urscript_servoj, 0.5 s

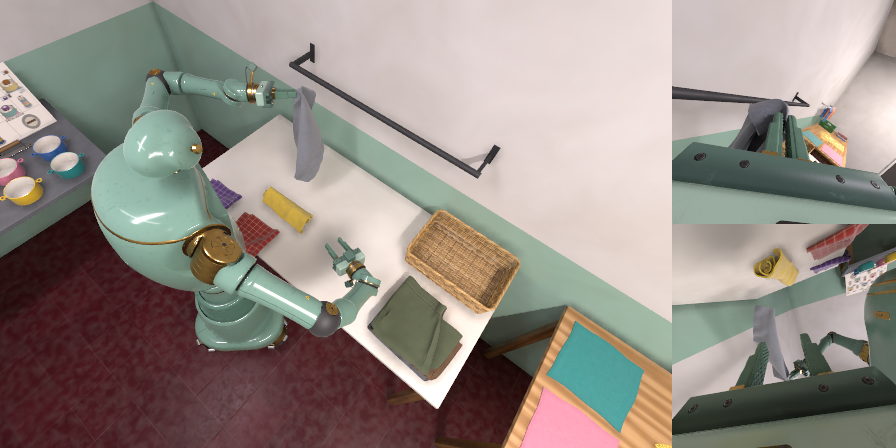R joints 58 56 -95 72 -28 80 35, 422 -226 193, 0 98 -18, -100 1 8, 45. L joints 65 74 -61 129 5 -20 104, 514 205 528, 82 -57 7, -57 -78 27, 6. Torso joints 428. Base. Camera 63 -667 1288, 32 40 -86, 83 -55 6
servoj([1.0166, 0.9753, -1.6562, 1.2605, -0.4920, 1.3917, 0.6060]) # right
rq_move(150) # right
servoj([1.1324, 1.2869, -1.0656, 2.2440, 0.0918, -0.3536, 1.8144]) # left
rq_move(241) # left
set_torso([0.428])
set_base([0.000, 0.000, 0.0000])

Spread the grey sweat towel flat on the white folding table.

servoj([1.3095, 1.2289, -1.1391, 2.1803, 0.1191, -0.0978, 1.6816]) # left
rq_move(238) # left
set_base([0.000, 0.000, -0.0003])
